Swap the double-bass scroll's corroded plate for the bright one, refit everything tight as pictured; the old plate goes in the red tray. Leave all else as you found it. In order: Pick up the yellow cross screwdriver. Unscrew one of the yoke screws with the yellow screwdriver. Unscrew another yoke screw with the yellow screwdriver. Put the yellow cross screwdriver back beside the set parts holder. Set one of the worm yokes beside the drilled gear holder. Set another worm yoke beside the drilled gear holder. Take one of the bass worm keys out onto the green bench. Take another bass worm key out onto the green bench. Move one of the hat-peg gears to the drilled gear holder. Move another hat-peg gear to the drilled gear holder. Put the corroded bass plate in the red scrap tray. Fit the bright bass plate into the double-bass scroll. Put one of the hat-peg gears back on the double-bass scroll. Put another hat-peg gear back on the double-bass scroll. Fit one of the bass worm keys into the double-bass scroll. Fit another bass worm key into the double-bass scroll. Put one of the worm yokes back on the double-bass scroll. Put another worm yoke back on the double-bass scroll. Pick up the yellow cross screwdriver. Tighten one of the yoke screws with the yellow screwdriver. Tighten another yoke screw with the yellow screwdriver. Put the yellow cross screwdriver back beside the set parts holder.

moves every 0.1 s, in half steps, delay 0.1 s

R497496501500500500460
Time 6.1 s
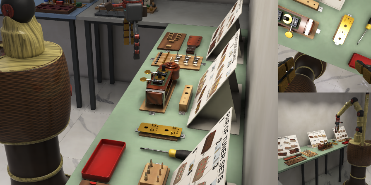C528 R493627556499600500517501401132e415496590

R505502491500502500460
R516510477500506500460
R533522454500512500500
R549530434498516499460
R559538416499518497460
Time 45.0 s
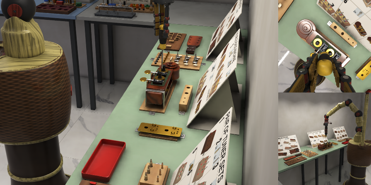C528 R523627609501600500536500407031e431502605

R497496498501618498500
R497496498503618499500
R498496499502618501500
R498496499502618501500
R498498499500616500500
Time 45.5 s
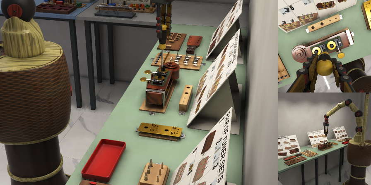C528 R522626609500600499435500424031e431502606

R498498499501616498500
R497496498501618498500
R497494498501610498500
R498496499500570500500
hold
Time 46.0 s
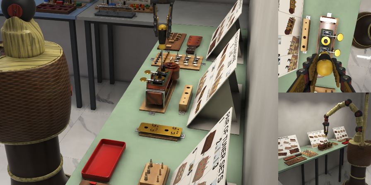C528 R522626609500600499401500515031e432503606

hold
hold
R497498498
R496502500
R497506501500502500500
R498508499500494500500
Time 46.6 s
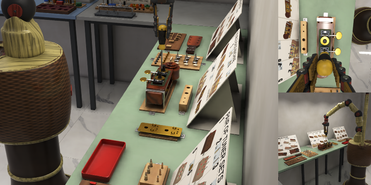C528 R522627610499600499402500519031e432503606

R499506497500452500500
R498502496500408500500
R498502496500386500500
R498502496500382500500
R498500499498382499500
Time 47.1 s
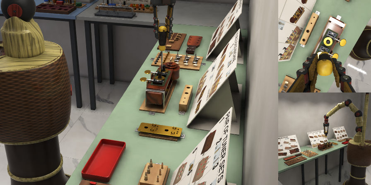C528 R522628609500600499406500466031e433503606

R498500499498382499500
R498500499498382499500
R497500498498382499500
R497500498498382499500
R497500498498382499500
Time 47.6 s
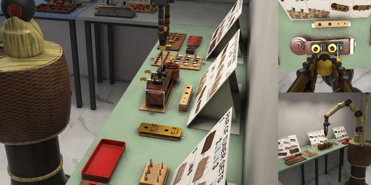C528 R522628610501600500485500401031e432503606

R499500497498380499500
R498500499498380499500
R498500499498382499500
R498500499498382499500
R498500499498382499500
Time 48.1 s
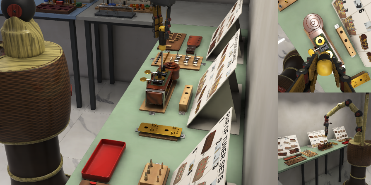C528 R522628609501600501579500439031e432503605

R498500499498382499500
R497500498498382499500
R497500498499380497500
R497500498498380499500
R498500499498382499500
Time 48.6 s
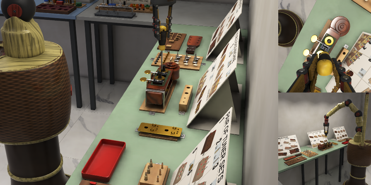C528 R522628609500600502591500541031e433503605

R498500499498382499500
R498500499498390499500
R498500499500428500500
hold
Re511494501
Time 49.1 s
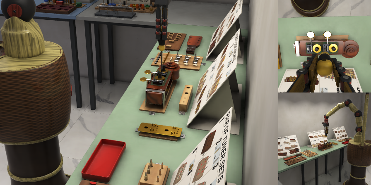C528 R522628609499600501522500598031e433504605

hold
hold
R496492500
R496484500501508498500
R497484498500548500500
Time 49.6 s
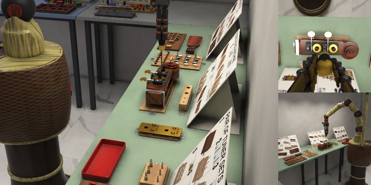C528 R522628609499600501520500598031e433503605

R497490498500590500500
R498498499500612500500
R498496499500616500500
R498496499500616500500
R498496499501616498500
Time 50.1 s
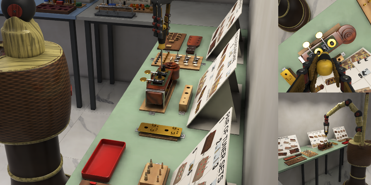C528 R522626609500600501582500558031e432502605

R498498499503618499500
R498496499503618499500
R497496498502616501500
R497496498500616500500
R498496499500618500500
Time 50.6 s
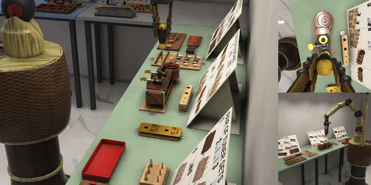C528 R522626609501600501590500456031e431502605

R498496499502618501500
R498496499502618501500
R498496499502616501500
R498496499501616498500
R497496498501618498500
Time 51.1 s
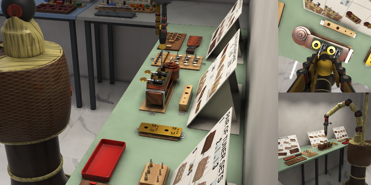C528 R522626609501600500505500400031e431502605

R497496498500618500500
R498496499502616501500
R498496499502616501500
R499496497501618498500
R497496498501618498500
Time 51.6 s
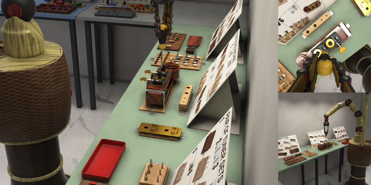C528 R522626609500600499415499448031e432502606

R497498498501610498500
R498498499500570500500
hold
R498496499500504500500
hold
